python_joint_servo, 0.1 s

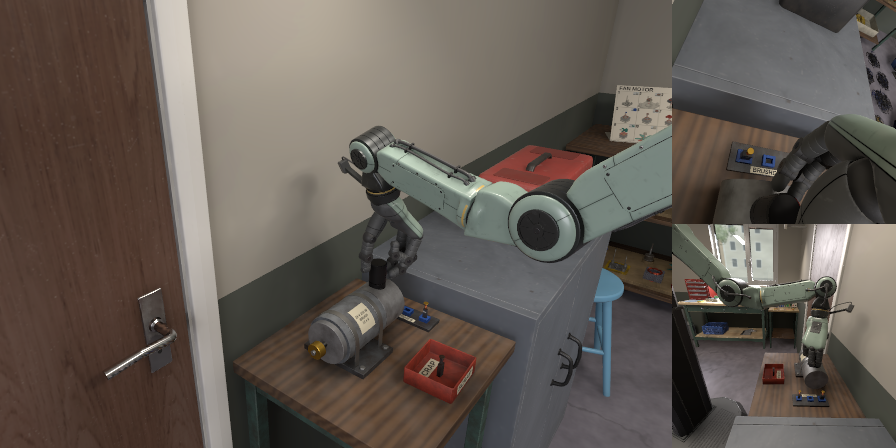R joints -11 39 61 -17 -106 104, 712 83 156, 4 34 -94, -11 -93 -34, 42, tips 20 26 149, 31 86 150, 8 87 150, -13 49 79. Torso joints 812. Camera -17 660 673, 77 -49 -41, -54 -84 1
arm.servo_j([-0.194, 0.688, 1.073, -0.290, -1.843, 1.813])
arm.gripper.move(0.042)
arm.move_thumb(0.020, 0.026, 0.149)
arm.move_index(0.031, 0.086, 0.150)
arm.move_middle(0.008, 0.087, 0.150)
arm.move_ring(-0.013, 0.049, 0.079)
torso.move(0.812)

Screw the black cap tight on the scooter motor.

arm.servo_j([-0.186, 0.642, 1.155, -0.300, -1.770, 1.476])
arm.gripper.move(0.041)
arm.move_thumb(0.019, 0.025, 0.149)
